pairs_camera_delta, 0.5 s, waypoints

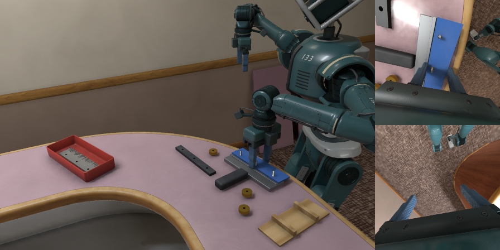R 234 -259 1399, 5 89 45, 5 45 -89, 110. L 220 111 999, 1 90 44, 83 -25 50, 48. Base. Camera 590, -5 -89 -45

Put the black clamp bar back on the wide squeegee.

L: position x=+0 y=+0 z=+0 rotation rx=-0.1 ry=-0.1 rz=-0.5 grip=+15
